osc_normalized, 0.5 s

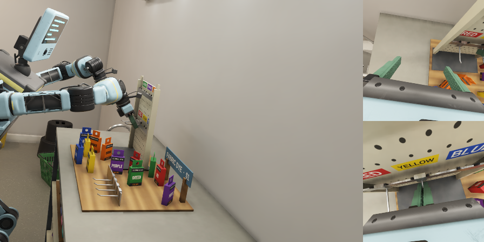R 658 28 1022, 56 7 -82, 13 -99 0, 3. L 543 264 1092, 56 0 -83, 1 -100 0, 110. Base. Camera 438 -1658 1420, 25 95 -19, 96 -22 17

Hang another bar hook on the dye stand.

[-0.005, 0.001, -0.029, 0.012, -0.015, 0.000, 0.71, 0.000, 0.000, 0.000, 0.000, 0.000, 0.000, -1.00, 0.000, 0.000, 0.000]
